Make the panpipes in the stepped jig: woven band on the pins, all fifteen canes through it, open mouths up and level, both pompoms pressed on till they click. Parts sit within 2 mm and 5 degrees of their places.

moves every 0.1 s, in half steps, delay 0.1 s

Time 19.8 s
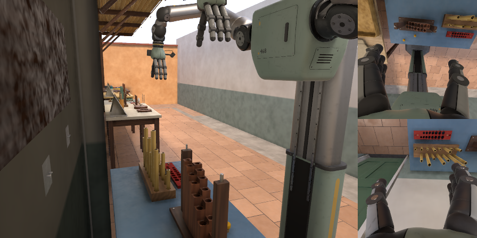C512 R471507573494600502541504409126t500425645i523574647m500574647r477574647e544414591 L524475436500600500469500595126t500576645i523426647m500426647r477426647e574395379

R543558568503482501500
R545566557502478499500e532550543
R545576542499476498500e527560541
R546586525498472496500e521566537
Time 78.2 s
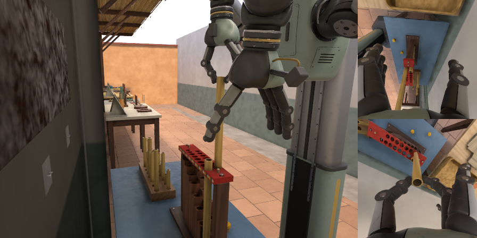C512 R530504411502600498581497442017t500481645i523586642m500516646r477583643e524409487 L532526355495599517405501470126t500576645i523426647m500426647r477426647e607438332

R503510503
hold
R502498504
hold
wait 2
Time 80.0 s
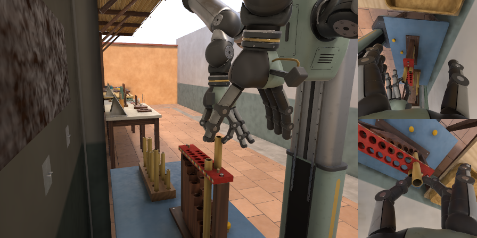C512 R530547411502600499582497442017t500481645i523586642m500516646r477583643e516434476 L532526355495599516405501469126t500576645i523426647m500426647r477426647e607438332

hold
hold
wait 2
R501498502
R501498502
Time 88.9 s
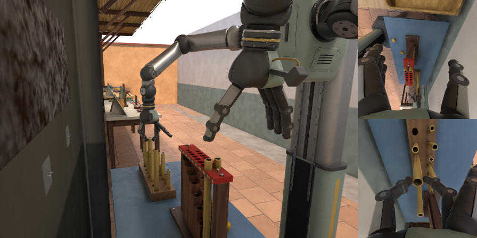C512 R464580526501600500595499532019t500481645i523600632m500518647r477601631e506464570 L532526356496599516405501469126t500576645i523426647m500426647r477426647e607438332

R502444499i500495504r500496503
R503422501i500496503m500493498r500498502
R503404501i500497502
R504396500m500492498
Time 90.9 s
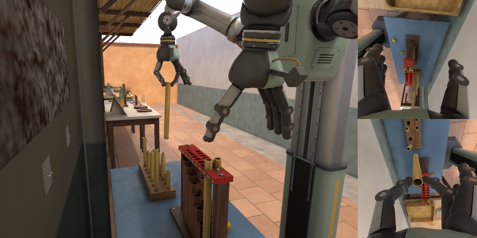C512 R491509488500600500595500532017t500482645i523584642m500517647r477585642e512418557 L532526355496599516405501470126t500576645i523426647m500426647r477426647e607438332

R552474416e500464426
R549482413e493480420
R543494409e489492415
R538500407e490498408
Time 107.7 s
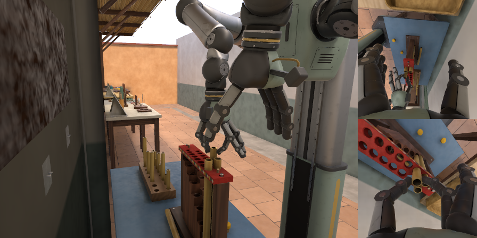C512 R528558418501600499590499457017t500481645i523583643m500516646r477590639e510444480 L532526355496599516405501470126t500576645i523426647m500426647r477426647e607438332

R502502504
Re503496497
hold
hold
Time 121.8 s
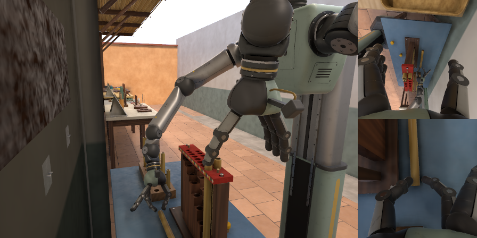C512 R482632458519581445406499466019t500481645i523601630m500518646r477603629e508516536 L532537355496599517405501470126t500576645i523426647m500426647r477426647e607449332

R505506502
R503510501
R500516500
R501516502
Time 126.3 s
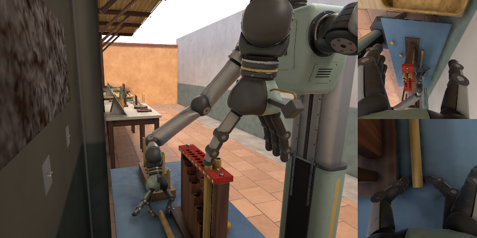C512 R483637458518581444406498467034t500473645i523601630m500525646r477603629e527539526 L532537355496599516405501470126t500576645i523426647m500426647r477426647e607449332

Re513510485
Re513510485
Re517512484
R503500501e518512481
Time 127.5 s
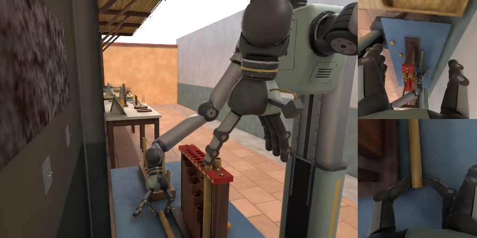C512 R484637458518581444406498467018t500480644i523598634m500516645r477600631e535545520 L532537355496599517405501470126t500576645i523426647m500426647r477426647e607449332

Rm500497500r500495504
Ri500501499
Rm500496499
Rt500503500
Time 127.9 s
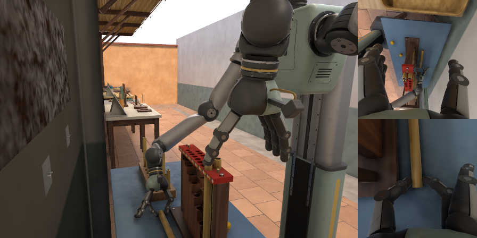C512 R483637458518581444406498467017t500481644i523590639m500516646r477594636e536545520 L532537355496599516405501470126t500576645i523426647m500426647r477426647e607449332

Rr500499501
hold
Rm500495498
Rt500503499m500494498
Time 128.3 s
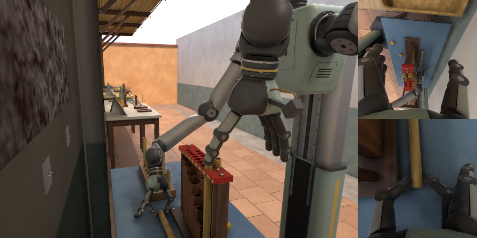C512 R483637458517581444406498467017t500481645i523590639m500516646r477594637e536545520 L532537355495599516405501470126t500576645i523426647m500426647r477426647e607449332

Ri500504497
R502494504503498501500t500504499
R500488504505498502500
R499478507508498503500i500503498m500494498
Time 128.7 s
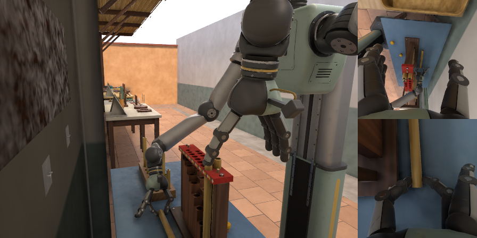C512 R483636458517583446406498466017t500481645i523590639m500516646r477593637e536545520 L532537355496599517405501469126t500576645i523426647m500426647r477426647e607449332

R495468509513498505500
R490456513521496508500
R489444514526494508500e511506486
R485436515529492511500m500493498e503500481
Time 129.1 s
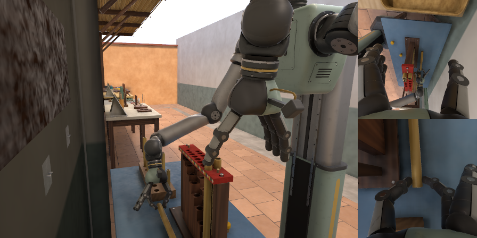C512 R481629460514589457407497464017t500481645i523593637m500516646r477593637e540547521 L532537355496599516405501470126t500576645i523426647m500426647r477426647e607449332

R483432516532492512500t500504499i500499500m500492498r500499501
R482430519534492513500i500499501
R480434520534492513500r500498501e491488454
R478436519534492513500t500505498i500496502e501490443
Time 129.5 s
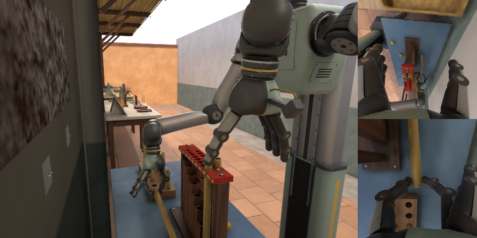C512 R477615464506598480409497458016t500481645i523592638m500515646r477592638e540547516 L532537355496599517405501469126t500576645i523426647m500426647r477426647e607449332

R479440518532490514500i500498501m500493497r500499501e507492447
R480442520533488516500i500498501r500496502e508496464
R481444521533488516500i500496502r500496502e502498486
R480450520533486516500r500498501e496498506
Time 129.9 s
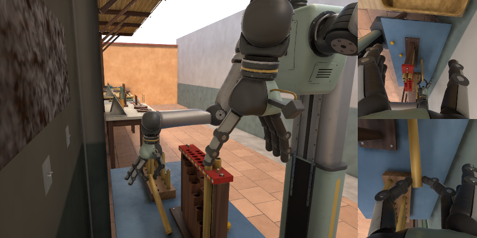C512 R472602469495600503413497451016t500482644i523589639m500515646r477589640e543546506 L532537355496599517405501470126t500576645i523426647m500426647r477426647e607449332

R480456520529482516500i500496502r500497502e490500522
R480464520527480516500t500504499i500496502m500492497r500496502e486502532
R482464519525480517500e480498535
R484468518523478518500e480496533
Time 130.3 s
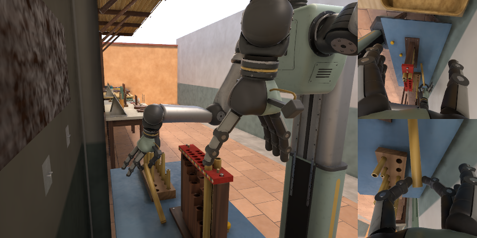C512 R467593473480595523420498440016t500481645i523584642m500515646r477585642e542546509 L532537355496599516405501470126t500576645i523426647m500426647r477426647e607449332

R486472517521476519500r500498501e479496538
R487480519519476518500e480496548
R487482519516474517500e478492554
R487484519514472518500e474488555
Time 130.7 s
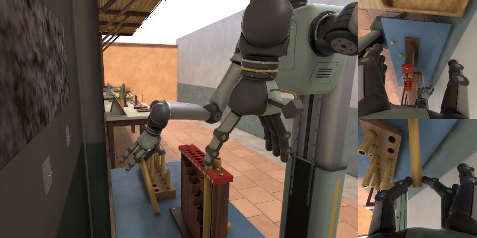C512 R463588476462587532433498426016t500481645i523583643m500515646r477582643e539546518 L532537355496599517405501470126t500576645i523426647m500426647r477426647e607449332

R487484519514472518500e472484550
R489486520514472518500e467480554
R490488522513472519500e461470565
R492490526508470518500e450454575
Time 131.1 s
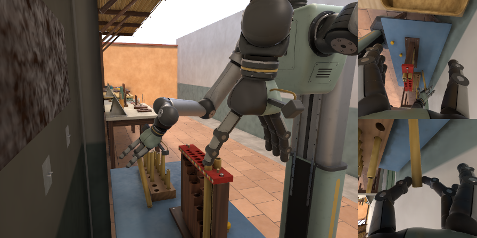C512 R460585480444577531451499413016t500481645i523583643m500515646r477582643e533543530 L532537355496599517405501470126t500576645i523426647m500426647r477426647e607449332

R493488525506470519500e433428582
R495492524505472515500e427408576
R496494521506476513500e426400559
R497494523506478513500
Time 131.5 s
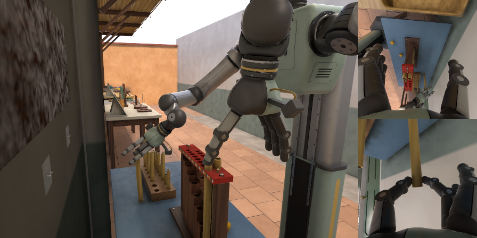C512 R458583485428566521471498404016t500481645i523583643m500515646r477582643e520529547 L532537356496599516405501469126t500576645i523426647m500426647r477426647e607449332

R501486526504480509500
R506476528503480507500
R510464528502480505500
R513456529500482504500
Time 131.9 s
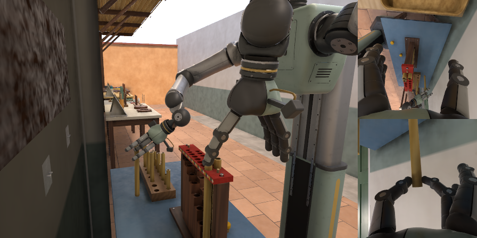C512 R457580490420560511486500401016t500481645i523583643m500515646r477582643e509508557 L532537355496599517405501470126t500576645i523426647m500426647r477426647e607449332

R515454528499484503500
R516454526501484502500
R523466523500484500500
R530478524500486500500
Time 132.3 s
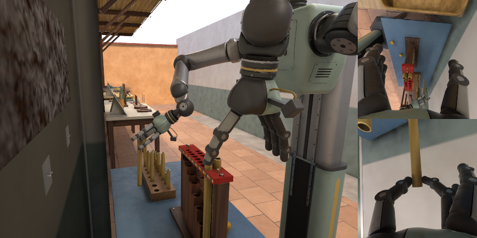C512 R460570496418558501499500400016t500481645i523583643m500515646r477582643e506489565 L532537356496599516405501470126t500576645i523426647m500426647r477426647e607449332

R536488521500488500500
R537496519500490500500e487430481
R529500516500492500500e498456496
R519500513e512492523
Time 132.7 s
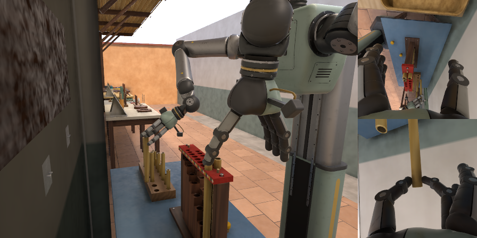C512 R468568500419558493508499400016t500481645i523583643m500515646r477582643e504470566 L532537355496599516405501470126t500576645i523426647m500426647r477426647e607449332

R517502508499496498500e521518537 Le494500501
R519504503499494498500e523540542
R516498512e530548544
R515500520499496503500e525552531
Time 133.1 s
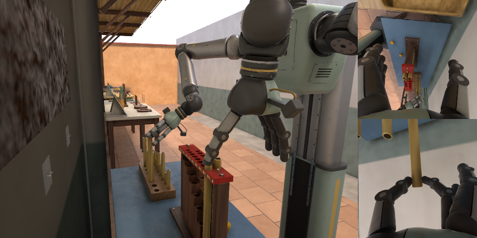C512 R471568501420559491510499401016t500481645i523583643m500515646r477582643e508474573 L532537356496599516405501470126t500576645i523426647m500426647r477426647e607450332

R517508519500494504500e512546508
R514516511502494504500e503538497
R505516502e501522493
R502512499
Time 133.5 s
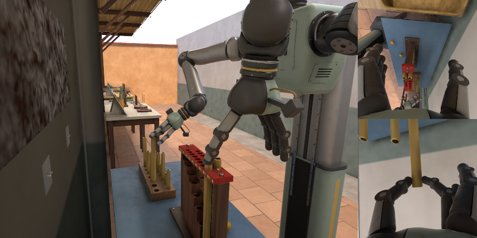C512 R473570504419558489514500401016t500481645i523583643m500515646r477582643e512483577 L532537356495599516405501469126t500576645i523426647m500426647r477426647e607449332

hold
hold
hold
hold
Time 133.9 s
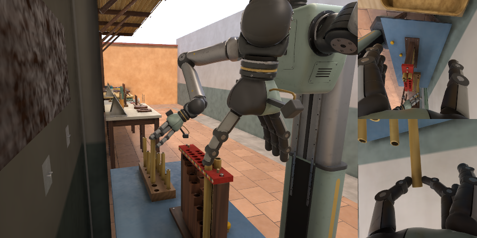C512 R473571504419557489514500401016t500481645i523583643m500515646r477582643e511485576 L532537356496599516405501470126t500576645i523426647m500426647r477426647e607449332

hold
R504500500
R506502499
hold
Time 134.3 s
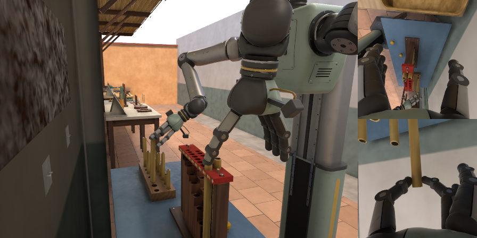C512 R473572504419557489514500401016t500481645i523583643m500515646r477582643e511485576 L532537356496599516405501470126t500576645i523426647m500426647r477426647e607449332

hold
hold
R506504499
R506510499e505518502
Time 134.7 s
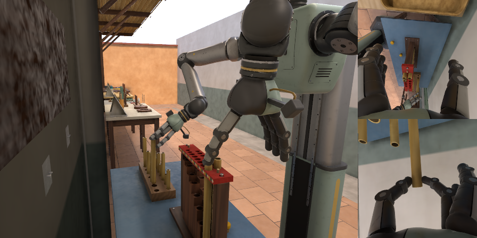C512 R474572503419557489514500401016t500481645i523583643m500515646r477582643e510486574 L532537356496599516405501470126t500576645i523426647m500426647r477426647e607449332

R506514499e510522507
R505512502e510520507
R503510501e505516502
R503514503e506514504
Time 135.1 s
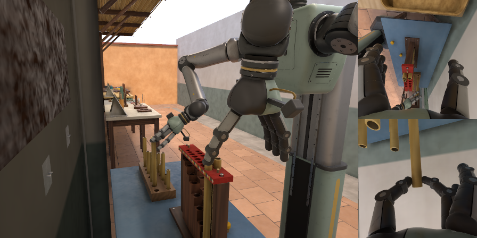C512 R474575503419558489514500401016t500481645i523583643m500515646r477582643e511489575 L532537356496599516405501470126t500576645i523426647m500426647r477426647e607450332

R504520500e509520505
R504526500e512532503
R503526501e512530501
R503520503e507520501
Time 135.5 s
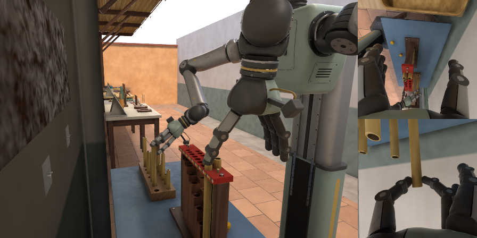C512 R474580503419558489514500401016t500481645i523583643m500515646r477582643e513494575 L532537356496599516405501470126t500576645i523426647m500426647r477426647e607450332

R504510500
hold
R503500501
hold
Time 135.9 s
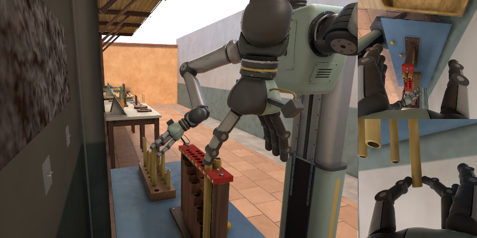C512 R474582503419557488514500401016t500481645i523583643m500515646r477582643e514497575 L532537356496599516405501469126t500576645i523426647m500426647r477426647e607450332

hold
Rt500503499m500494498
Rt500501500m500498500
R503496501t500499500m500501500e509504511
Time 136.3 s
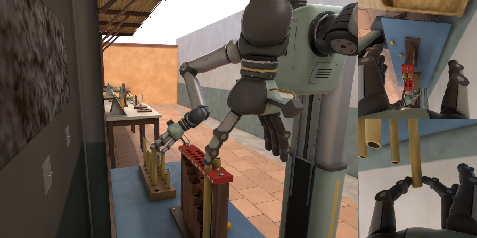C512 R474582503419557488514500401016t500481645i523583643m500515646r477582643e514497575 L532537356496599516405501470126t500576645i523426647m500426647r477426647e607450332

hold
Rt500499500
R503498501500500500500t500499500m500501500
Rt500497500m500503500
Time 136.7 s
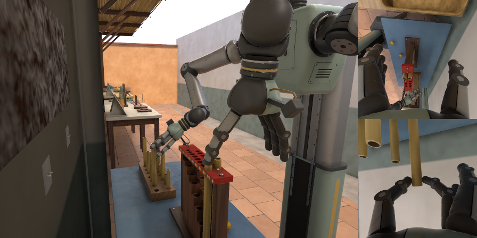C512 R474582503419558488514500401019t500480645i523583643m500517646r477582643e515498576 L532537356496599516405501470126t500576645i523426647m500426647r477426647e607450332

Rt500493500i500507496m500507500r500507496
Rt500492500i500512492m500510500r500513492
Ri500515490r500515491
Rt500496500i500513491r500513491
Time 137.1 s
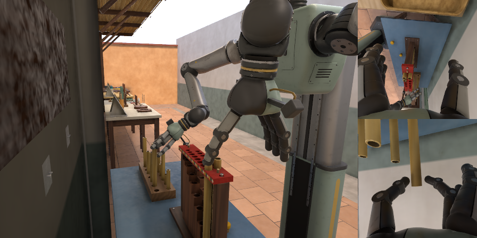C512 R474582503419558488514500401033t500474645i523590638m500524646r477590639e515498576 L532537356496599516405501469126t500576645i523426647m500426647r477426647e607450332

Ri500509494r500509493
Ri500505496
Rr500503497
R504496500i500501499e509504509
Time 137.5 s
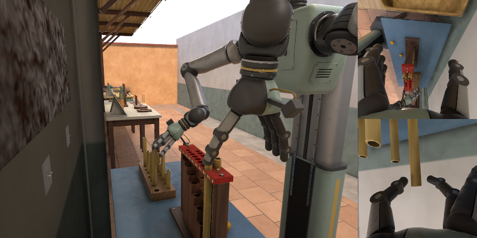C512 R474582503419558488514500401039t500471645i523601631m500527646r477601631e515498576 L532537356496599516405501470126t500576645i523426647m500426647r477426647e607450332

R505486502i500502498r500503497e517506519
R503474503e521504523
R503464501500498500500e524498529
R503462501504492500500i500503497e527488536
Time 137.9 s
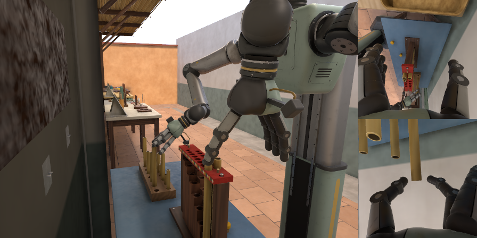C512 R474578503419558488514500401039t500471645i523600631m500527646r477600631e518499579 L532537356496599516405501470126t500576645i523426647m500426647r477426647e607449332

R501472502509484500500
R501486502511478500500
R502492504514472498500
R502494504515468495500
